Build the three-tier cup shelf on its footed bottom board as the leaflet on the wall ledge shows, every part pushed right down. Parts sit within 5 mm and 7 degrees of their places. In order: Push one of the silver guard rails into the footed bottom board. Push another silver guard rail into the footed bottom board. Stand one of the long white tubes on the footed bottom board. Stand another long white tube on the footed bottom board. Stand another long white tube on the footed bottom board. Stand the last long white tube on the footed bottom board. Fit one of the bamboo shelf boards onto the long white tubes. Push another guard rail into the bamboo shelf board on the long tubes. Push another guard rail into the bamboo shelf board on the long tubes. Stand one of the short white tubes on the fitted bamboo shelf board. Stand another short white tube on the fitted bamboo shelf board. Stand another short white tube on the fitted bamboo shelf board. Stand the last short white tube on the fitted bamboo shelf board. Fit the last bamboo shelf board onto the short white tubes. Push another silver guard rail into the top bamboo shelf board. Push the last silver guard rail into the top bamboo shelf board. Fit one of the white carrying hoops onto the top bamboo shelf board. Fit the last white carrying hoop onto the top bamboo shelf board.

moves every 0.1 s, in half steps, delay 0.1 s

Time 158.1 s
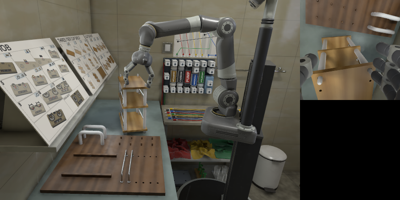C520 R485574526477597499404477485098t500430676i530552678m500551678r470552678e598497535

R507562417497502510500t500513500i500488500m500488500r500488500
R507562415497502510500t500513500i500488500m500488500r500488500
R507560417497504510500t500512500i500488500m500488500r500488500
R507560415497504510500t500511500i500488500m500488500r500488500
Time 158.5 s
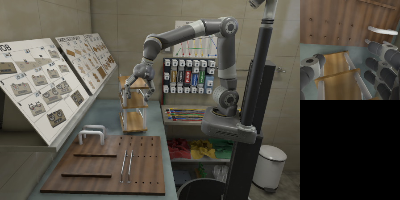C520 R486587507471596499405471488070t500444676i530538678m500537678r470538678e599496532

R507558415497504510500t500511500i500488500m500488500r500487500
R507556415497504510500t500512500i500488500m500488500r500487500
R506556413498502512500t500512500i500494500m500495500r500494500
R506558413500502511500t500513500i500495500m500495500r500495500
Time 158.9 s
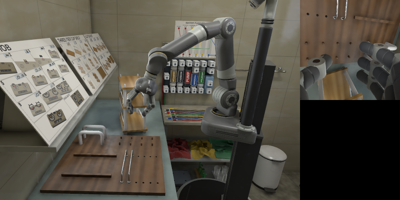C520 R487600488464593499407464492043t500457676i530523678m500523678r470523678e595497529

R508556413499504509500t500513500i500497500
R508556413497504510500t500513500
R506556413497504510500t500506500
R506554413497504510500t500506498i500496499m500496499r500496499
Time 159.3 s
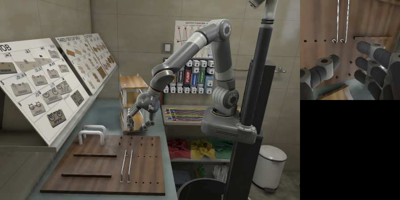C520 R489613469457590499410457495025t500471676i530520678m500520678r470520678e588500521

R505554412498504512500t500505500i500500499m500499500r500499500
R504556414498504512500t500505498i500498499m500498499r500498499
R506556418497504510500t500509497i500497499m500497499r500496499
R503556428499502509500t500501500i500501501m500501500r500501500e486534428
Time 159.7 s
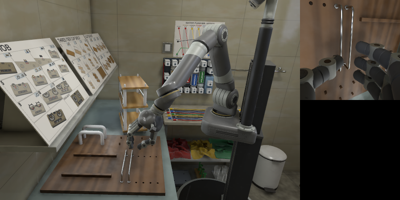C520 R490626449451587500413451498018t500477675i530518677m500517678r470518678e580506508

R501554454t500503500i500499500m500499500r500499500
R503548480500500504500t500499502i500503501m500503501r500503501
R498528496
R500508500498500501500t500499501
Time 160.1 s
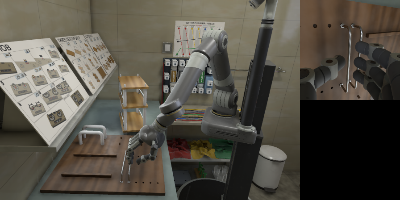C520 R490637440448585500415448499015t500479675i530518678m500518678r470518678e577512496

Ri500501500
Rr500501500
R499500503
hold
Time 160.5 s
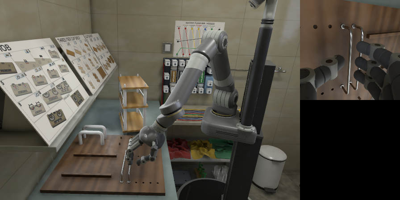C520 R490637440448585499415448499017t500479676i530519678m500519678r470519678e577513495

hold
R499498503
hold
hold
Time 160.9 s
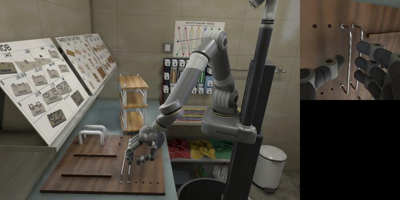C520 R490637441448585500415448499017t500479676i530520678m500519678r470520678e577513495

R500500500
hold
R496508500
R489520500
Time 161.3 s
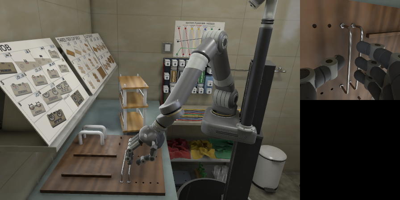C520 R490637441448585499415448499017t500479676i530520678m500519678r470520678e577513495

R485526500
R484526498
R485524500
R486524502
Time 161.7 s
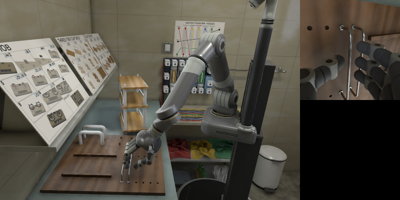C520 R487643440448585500415448499017t500479676i530520678m500519678r470520678e574516492

R490516502
R496506500
hold
hold
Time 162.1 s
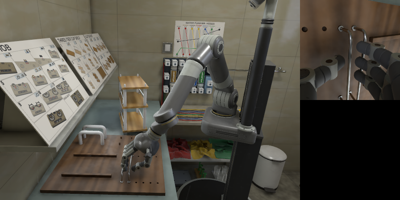C520 R485646440448585500415448499017t500479676i530520678m500519678r470520678e571518491

hold
hold
hold
R502500499
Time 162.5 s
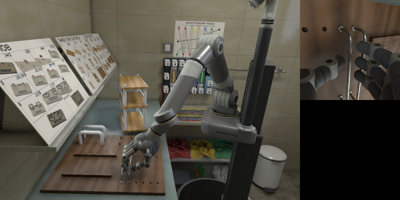C520 R485646440448585500415448499017t500479676i530520678m500519678r470520678e572518491

hold
hold
hold
Rt500505500i500495500m500495500r500494500
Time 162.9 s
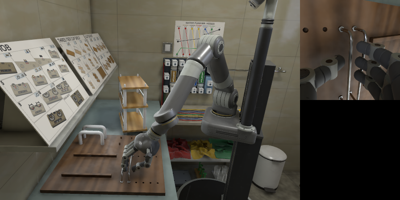C520 R485646440448585500415448499017t500479676i530520678m500519678r470520678e572518490

R500498500
Rt500505500i500495500m500495500r500494500
Rt500505500i500495500m500495500r500494500
Rt500505500i500495500m500495500r500494500
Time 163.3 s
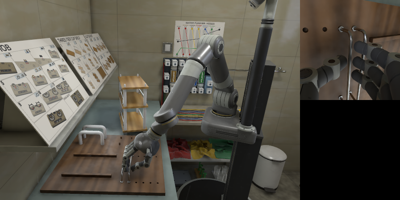C520 R485646440448585500415448499008t500483676i530515678m500514678r470514678e572518491

Rt500505500i500495500m500495500r500494500
Rt500501500i500499500m500499500r500498499
Rt500508496i500496498m500496498r500495497
Rt500516492i500493496m500492496r500491495
